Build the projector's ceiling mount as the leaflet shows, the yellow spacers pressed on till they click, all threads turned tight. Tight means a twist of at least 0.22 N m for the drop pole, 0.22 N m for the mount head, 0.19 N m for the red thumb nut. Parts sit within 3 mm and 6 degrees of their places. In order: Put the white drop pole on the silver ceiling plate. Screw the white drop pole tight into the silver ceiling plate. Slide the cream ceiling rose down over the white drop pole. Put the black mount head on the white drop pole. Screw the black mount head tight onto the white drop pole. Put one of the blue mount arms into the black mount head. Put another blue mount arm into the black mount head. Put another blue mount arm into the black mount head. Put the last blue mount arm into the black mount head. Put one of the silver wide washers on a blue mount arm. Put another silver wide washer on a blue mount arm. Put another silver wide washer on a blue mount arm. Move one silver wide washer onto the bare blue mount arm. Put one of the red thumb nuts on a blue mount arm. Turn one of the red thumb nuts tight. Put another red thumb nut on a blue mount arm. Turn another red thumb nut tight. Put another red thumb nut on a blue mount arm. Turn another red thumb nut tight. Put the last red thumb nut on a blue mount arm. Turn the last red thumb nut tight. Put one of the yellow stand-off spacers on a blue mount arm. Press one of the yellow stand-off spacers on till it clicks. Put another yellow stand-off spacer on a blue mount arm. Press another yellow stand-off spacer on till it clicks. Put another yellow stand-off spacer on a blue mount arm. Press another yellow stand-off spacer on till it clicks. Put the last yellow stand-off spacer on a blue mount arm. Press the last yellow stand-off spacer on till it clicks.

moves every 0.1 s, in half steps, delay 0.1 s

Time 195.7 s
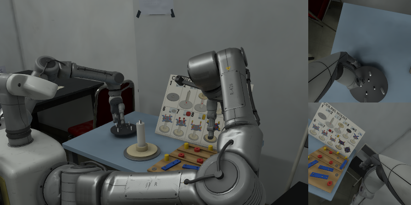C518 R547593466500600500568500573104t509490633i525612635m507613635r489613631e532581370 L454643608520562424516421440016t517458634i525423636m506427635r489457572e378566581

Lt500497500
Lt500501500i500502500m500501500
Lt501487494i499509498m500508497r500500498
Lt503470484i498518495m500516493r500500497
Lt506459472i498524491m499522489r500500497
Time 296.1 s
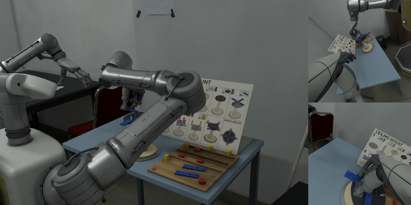C518 R470606555481598502563510577006t517535623i518566624m507548568r489546561e522563465 L398594608500600500407500537104t506535618i525364618m507363618r488362614e314577570

R497506494515500489500t500515494
R498508496509500493500t500515494e500500498
R500510498t500515494
R500508498t500515494
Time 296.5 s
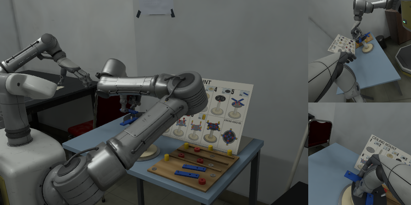C518 R470607554490599513564496577006t517535623i518566624m507548568r489546561e523563464 L398594608500600500407500537104t506535618i525364618m507363618r488362614e315578570

R500508496t500515494
R500508496t500515494
R500510496t500515494
R500510498t500515494
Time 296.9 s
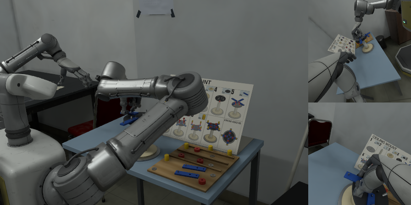C518 R470609554491599513564496577006t517535623i518566624m507548568r489546561e523564464 L398594608500600500407500537104t506535618i525364618m507363618r488362614e315578570

Rt500515494
Rt500515494
Rt500515494
Rt500515494
Rt500512496i502488495
Rt500504499i501496499
R500498496t500499500i500501500
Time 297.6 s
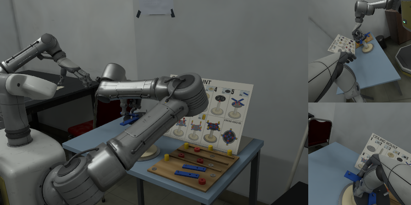C518 R470610554490599513564496577006t517535623i518566624m507548568r489546561e523565464 L398594608500600500407500537104t506535618i525364618m507363618r488362614e315578570

hold
Rt500499500i500502500
R500496498t500498500i500502500m500500502r500499502
Rt499496500i499504500m500499506r500498505
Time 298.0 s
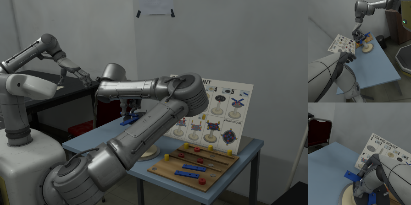C518 R470610554490599513564496577008t517534623i518568624m507548568r489546561e523565464 L398594608500600500407500537104t506535618i525364618m507363618r488362614e315578570

Rm500500506r500499506
Rm500500507r500499506
Ri500501499m500500506r500499505
Rm500499505r500499504
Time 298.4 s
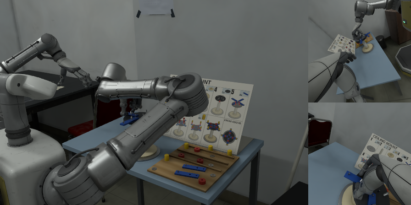C518 R470610554490599513564496577013t516530623i518571624m507548576r489544568e523565464 L398594608500600500407500537104t506535618i525364618m507363618r488362614e315578570

R500496496m500500502
R501482494502498500500m500500502
R507464491500494500500m500500501
R525460472500476500500
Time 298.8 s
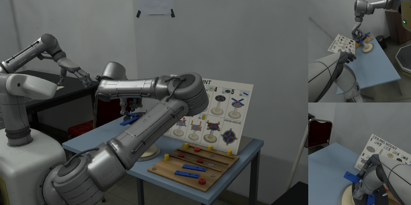C518 R471607554490599513562496578013t516530623i518572623m507547580r489544571e523563462 L398594608500600500407500537104t506535618i525364618m507363618r488362614e315578570

R542464452498456500500
R564472433496432498500
R573476424496412498500
R573488422498400496500
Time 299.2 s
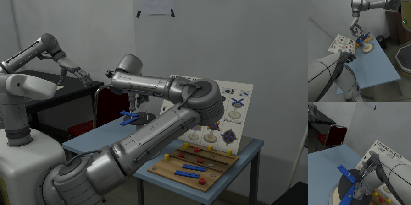C518 R482601542488599506522497597013t516530623i518572623m507547580r489544571e535569442 L398594608500600500407500537104t506535618i525364618m507363618r488362614e315578570

R569496426498396496500
R562506433498396496500
R560516437498394496500
R556526439498394496500
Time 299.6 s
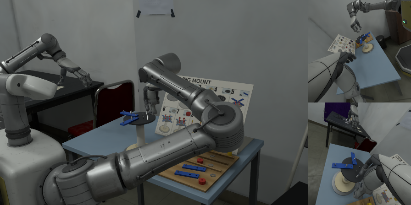C518 R493602529490599498460497591013t516530623i518572623m507547580r489544571e541577430 L398594608500600500407500537104t506535618i525364618m507363618r488362614e314578570

R553532440500394496500e510554523
R549538442500394496500e505550535
R547542444500394496500e500548542
R545548446500394496500e496544548
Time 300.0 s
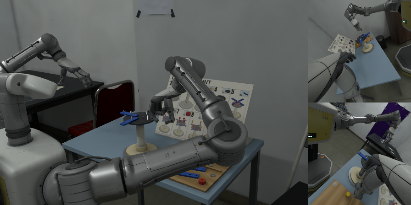C518 R504609517497600495408499539013t516530623i518572623m507547580r489544571e544588432 L398594608500600500407500537104t506535618i525364618m507363618r488362614e314577570

R545552448502394496500e494534542
R545560446502394498500e494504524
R545564446502396498500e493470507
R549570442502396498500e494456495
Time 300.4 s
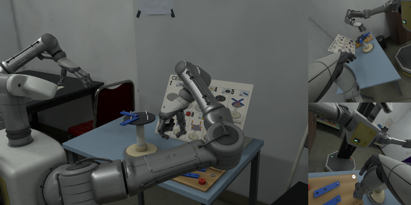C518 R514620507501600498406501467013t516530623i518572623m507547580r489544571e544594438 L398594608500600500407500537104t506535618i525364618m507363618r488362614e315578570

R551572440502400498500e493444487
R549572442502412500500e496456482
R543566450500430500500e498474482
R529556464500454500500e499488488
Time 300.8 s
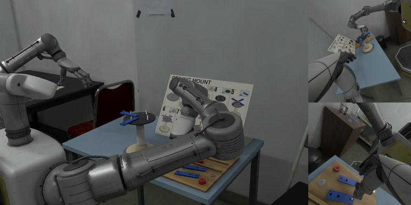C518 R524635496501600502446502416013t516530623i518572623m507547580r489544571e543585434 L398594608500600500407500537104t506535618i525364618m507363618r488362614e314578570

R518544477500474500500e498490496
R509522489500488498500
R503506494
hold
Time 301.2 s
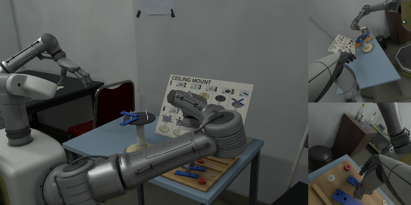C518 R527643492501600503461503408013t516530623i518572623m507547580r489544571e543583432 L398594608500600500407500537104t506535618i525364618m507363618r488362614e314578570

hold
R500500498
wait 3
R500514498e497496508
R500528500e497496510
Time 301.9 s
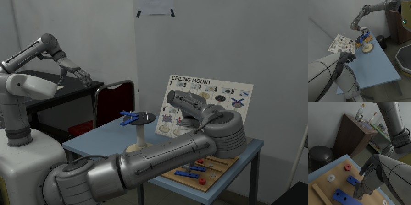C518 R527643492501600502461503408013t516530623i518572623m507547580r489544571e543583432 L398594608500600500407500537104t506535618i525364618m507363618r488362614e314578570

R500530500e497496512
R498522498t500503499i500499500e497494508
R498512496t501506499i500495500e495490508
R500504498e495488506
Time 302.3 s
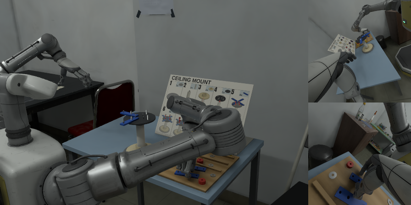C518 R527648493501600502461502408013t516531623i518572623m507547580r489544571e542581433 L398594608500600500407500537104t506535618i525364618m507363618r488362614e314578570

Rt501505500i501495500
Rt500499500i500499500
Rt500504499i501495498m500500499r500500499
Rm500500497r500500498
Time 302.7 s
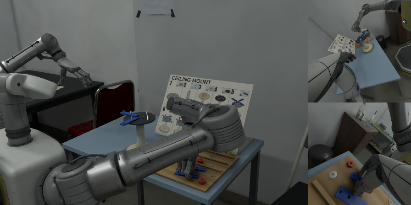C518 R527649493501600502461503408006t517535622i518568624m507547580r489544571e542579434 L398594608500600500407500537104t506535618i525364618m507363618r488362614e314578570

Rt501505499r500500497
Rm500500497
Rr500500498
hold
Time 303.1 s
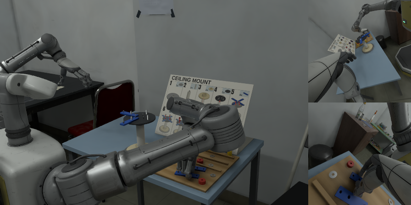C518 R527649493501600502461503408006t517535622i518567623m507547576r489544568e542579434 L398594608500600500407500537104t506535618i525364618m507363618r488362614e314578570

hold
hold
hold
hold
R498502498
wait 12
R500500498t500503499i500498500
R500498498t500499500i500499500
Ri500501500
Rt500499500
Rt500499500i500502500
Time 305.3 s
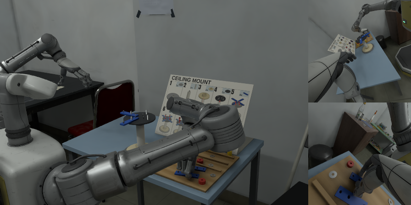C518 R527649493501600502461503408007t517534622i518568623m507547576r489544567e542579434 L398594608500600500407500537104t506535618i525364618m507363618r488362614e314578570

R500496496t500498500i500502500
R498484496t499496500i499503500m500500502r500500501
R498470498m500500503r500500503e492476503
R500462498m500500503r500500503e486460505
R500466498m500500502r500500503e488466505
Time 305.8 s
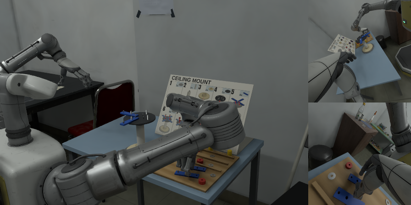C518 R527645493501600502461503408012t516530622i518571623m507547578r489544569e541577433 L398594608500600500407500537104t506535618i525364618m507363618r488362614e314578570

R500478498m500500502
hold
hold
hold
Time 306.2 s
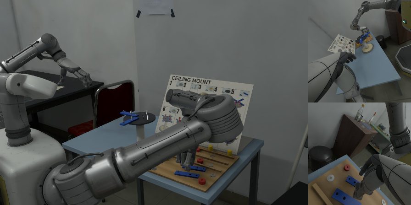C518 R527641493501600502461503408013t516530622i518571623m507547580r489544571e539572433 L398594608500600500407500537104t506535618i525364618m507363618r488362614e314578570

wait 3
R500496496500498500500
R500494496500496500500
R500502498
R500512498500498500500
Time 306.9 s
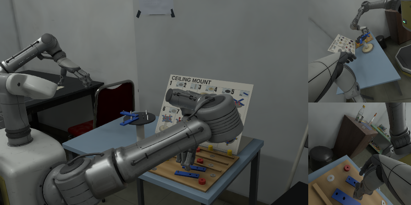C518 R527641493501600502462503407013t516530622i518571623m507547580r489544571e539572433 L398594608500600500407500537104t506535618i525364618m507363618r488362614e314578570

R500512498
hold
hold
hold
hold
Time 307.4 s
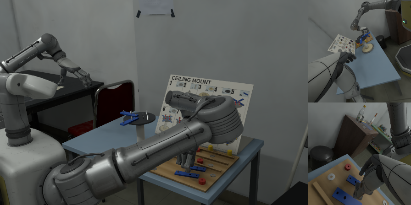C518 R527643493501600502463502407013t516530622i518571623m507547580r489544571e540573434 L398594608500600500407500537104t506535618i525364618m507363618r488362614e314578570

R500500496
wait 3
R500514498
R500528498
R500530498
R500522498t500502500i500499500
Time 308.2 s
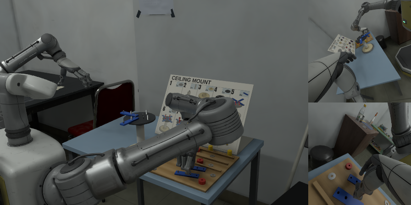C518 R527647493501600502463502407013t516530622i518571623m507547580r489544571e540576434 L398594608500600500407500537104t506535618i525364618m507363618r488362614e314578570

R500512498t501505500i501495500
Rt501505500
Rt501505500i501495500
R500500496t500501500i500495500
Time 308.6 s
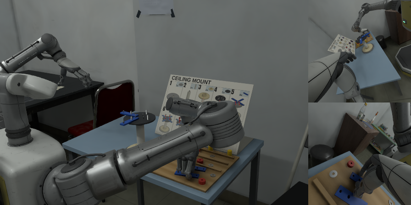C518 R527649493501600502463502407007t517534623i519567624m507547580r489544571e541577434 L398594608500600500407500537104t506535618i525364618m507363618r488362614e314577570

Rt500504499i500497499
Rt500506498i500496498m500500498r500500498
Rt501508498i501495498m500500497r500500497
R500500498t501507498m500500497r500500497
Rt501507498m500500497r500500498
Rt501507498
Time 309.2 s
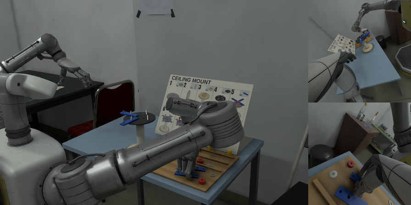C518 R527649493501600502463502407006t517534623i519566624m507547577r489544569e541577434 L398594608500600500407500537104t506535618i525364618m507363618r488362614e314578570

Rt501507498r500501499
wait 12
Rt500503499i500497499
R500498498t500499500i500499500
Ri500501500
Rt500499500
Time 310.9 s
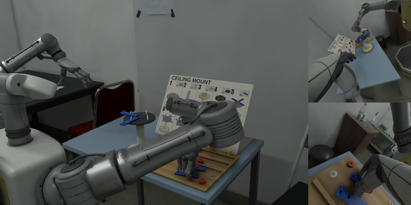C518 R527649493501600502463502407007t517534623i518566624m507547575r489545567e541577434 L398594608500600500407500537104t506535618i525364618m507363618r488362614e314578570

Rt500499500i500502500
R500496498t500498500i500502500
R500484496t499496500i499504500m500500501r500500501
R500470496t499497500m500500503r500499503e494482499
R500462498m500500504r500499503
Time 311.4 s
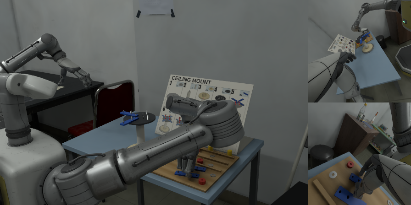C518 R527646492501600502463502407013t516530623i518571624m507547577r489544568e540575434 L398594608500600500407500537104t506535618i525364618m507363618r488362614e314578570

R498464498r500499503
R500480498
R500492498
R500498498t500501500m500500501
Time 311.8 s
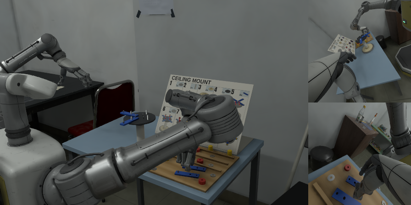C518 R527641493501600502463502407013t516530623i518572624m507547579r489543571e539573433 L398594608500600500407500537104t506535618i525364618m507363618r488362614e314578570

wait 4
R500496498500498500500
R500494498
R500502498502496500500
R500514498
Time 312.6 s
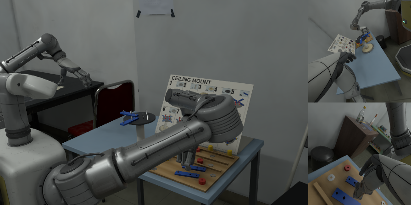C518 R527641493501600502464502407013t516530623i518572624m507546580r489543571e539572434 L398594608500600500407500537104t506535618i525364618m507363618r488362614e314578570

hold
hold
hold
hold
R500500496
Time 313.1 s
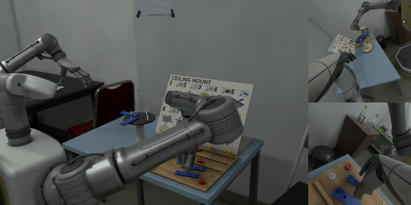C518 R527643493501600503465503406013t516530623i518572624m507546580r489543571e540573434 L398594608500600500407500537104t506535618i525364618m507363618r488362614e314578570

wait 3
R500514498
R500528498
R500532498
R500522498500500500500t500503500i500498500
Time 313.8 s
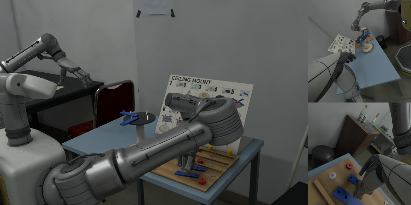C518 R527646493501600503465503406013t516530623i518572624m507546580r489543571e540575434 L398594608500600500407500537104t506535618i525364618m507363618r488362614e314578570

R500512498t501506500i501495500
Rt501506500i501495500
Rt501506500i501495500
R500500496t500503499i500497499
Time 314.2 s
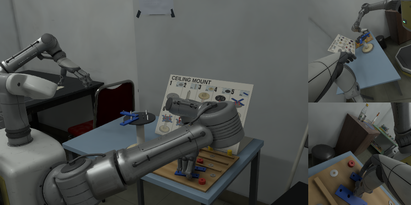C518 R527649493501600502465503406006t517535623i518568624m507546580r489543571e541577434 L398594608500600500407500537104t506535618i525364618m507363618r488362614e314577570

Rt501505497i501494497m500501498r500500498
Rt501507497i501493497m500500497
Rm500500497r500500497
Rt501508498m500500497r500501498
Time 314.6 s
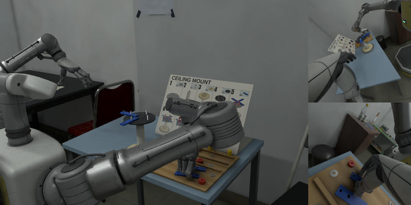C518 R527649493501600502465503406006t517535622i519567623m507547578r489543570e541577434 L398594608500600500407500537104t506535618i525364618m507363618r488362614e314578570

hold
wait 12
R500498498t500504499i500497499
Rt500499500i500499500
Ri500501500
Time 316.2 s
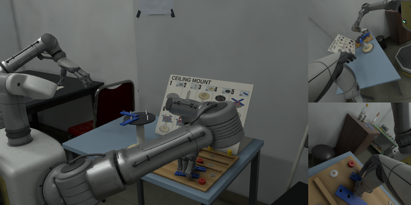C518 R527649493501600502465503406006t517535623i518567624m507547575r489544568e541577434 L398594608500600500407500537104t506535618i525364618m507363618r488362614e314578570

Rt500499500
Rt500499500i500502500
R498496498t500498500i500502500e495492506
R498484498t499496500i499504500
R500468498i499502500m500500502r500500502
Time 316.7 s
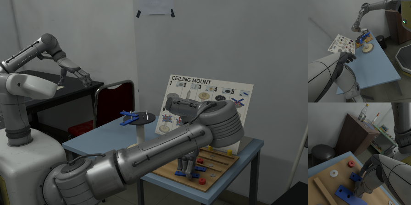C518 R527649493501600502465503406009t517533623i518569624m507547575r489544568e540576434 L398594608500600500407500537104t506535618i525364618m507363618r488362614e314578570

R500462496m500500504r500499503
R500466496
R500480498
Rm500500501r500500501
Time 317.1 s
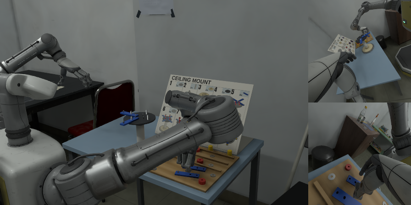C518 R527642493501600503465503406013t516530623i518571624m507547579r489543570e540573433 L398594608500600500407500537104t506535618i525364618m507363618r488362614e314578570

R500498498
hold
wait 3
R500512498498498502500
R500526498496496502500
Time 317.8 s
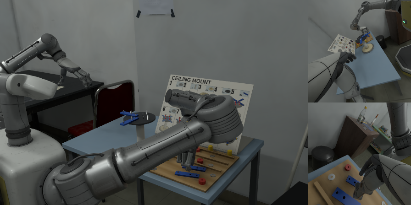C518 R527641493501600502465503406013t516530623i518571624m507547579r489543571e539573434 L398594608500600500407500537104t506535618i525364618m507363618r488362614e315578570

R500530498496496502500
R500526498
R500520496
R500514496t500503499i500498500
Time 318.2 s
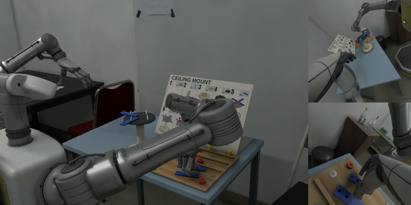C518 R527647493500600500467500406013t516530623i518571624m507547579r489543571e540576436 L398594608500600500407500537104t506535618i525364618m507363618r488362614e315578570

R500506498500500500500t501506499i501495500
R498502498
Rt501505500i501495500
R500500496t500500501i500499500
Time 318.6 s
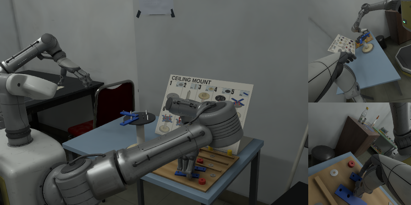C518 R527649493500600500467500406007t517534622i518567624m507547579r489543571e540577436 L398594608500600500407500537104t506535618i525364618m507363618r488362614e314578570

Rt500505498i500495497m500500499r500500499
Rt501509497i501491496m500500497r500500497
Rt501506498i501496498m500500496
R500500498i501495498r500500497
Rt501507498m500500497r500501497
